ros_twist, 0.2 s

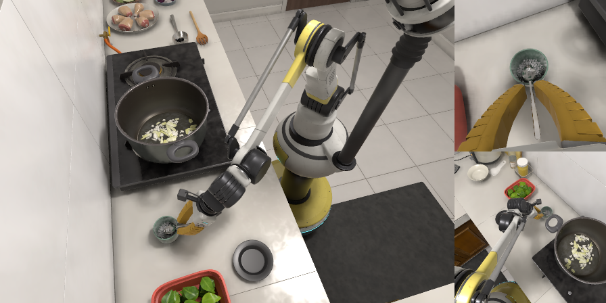R 623 315 897, 54 -9 -84, -16 -99 0, 14. Camera 574 680 1782, -15 -56 -82, -97 26 0

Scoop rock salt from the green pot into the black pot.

twist: {linear: {x: 0.002, y: -0.003, z: -0.003}, angular: {x: 0.01, y: 0.02, z: 0.00}}
gripper: {position: 0.014}
